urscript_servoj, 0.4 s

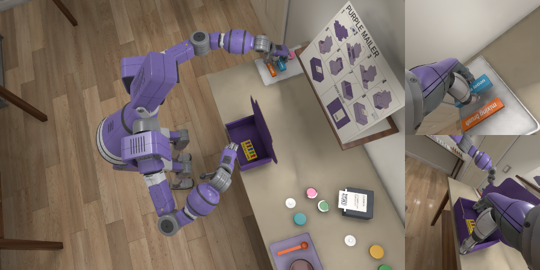R joints 42 66 5 125 105 -73 -33, 407 -220 147, 8 20 -98, 37 90 22, 96, tips 15 -12 123, 21 106 124, 4 106 125, -13 107 122. L joints 113 32 -82 49 64 -54 31, 750 278 64, 0 0 -100, -99 -14 0, 27, tips 16 -25 124, 21 -67 125, 4 -67 125, -12 -66 122. Torso joints 335. Base. Camera 466 -645 1599, -10 36 -93, 98 -11 -15
servoj([0.7275, 1.1485, 0.0846, 2.1738, 1.8283, -1.2777, -0.5786]) # right
rq_move(0) # right
set_thumb([0.015, -0.012, 0.123]) # right
set_index([0.021, 0.106, 0.124]) # right
set_middle([0.004, 0.106, 0.125]) # right
set_ring([-0.013, 0.107, 0.122]) # right
servoj([1.9777, 0.5525, -1.4264, 0.8482, 1.1092, -0.9419, 0.5390]) # left
rq_move(182) # left
set_thumb([0.016, -0.025, 0.124]) # left
set_index([0.021, -0.067, 0.125]) # left
set_middle([0.004, -0.067, 0.125]) # left
set_ring([-0.012, -0.066, 0.122]) # left
set_torso([0.335])
set_base([0.000, 0.000, 0.0000])

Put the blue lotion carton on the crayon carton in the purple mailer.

servoj([0.7307, 1.1494, 0.0853, 2.1727, 1.8307, -1.2793, -0.5781]) # right
set_thumb([0.015, -0.013, 0.123]) # right
set_index([0.021, 0.105, 0.124]) # right
set_ring([-0.012, 0.107, 0.122]) # right
servoj([1.9867, 0.8546, -1.4174, 1.3626, 1.1917, -0.9501, 0.4692]) # left
rq_move(222) # left
set_thumb([0.016, -0.036, 0.122]) # left
set_index([0.021, -0.061, 0.123]) # left
set_middle([0.004, -0.064, 0.124]) # left
set_ring([-0.013, -0.064, 0.121]) # left
set_torso([0.334])
set_base([0.000, 0.000, 0.0001])
